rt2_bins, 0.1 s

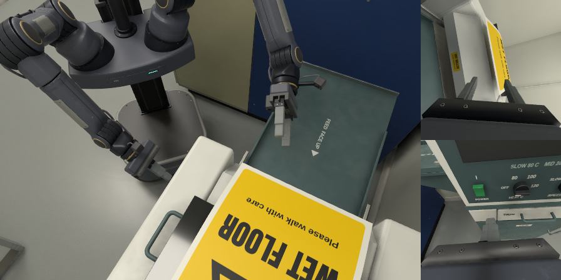R 583 17 807, 53 57 -63, 73 -68 0, 0. L 675 331 1031, 90 -39 -19, 2 -40 92, 60. Camera 1006 88 1693, -49 9 -86, 28 96 -6

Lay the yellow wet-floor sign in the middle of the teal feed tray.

0 126 132 134 129 128 127 255 142 129 129 116 131 134 115
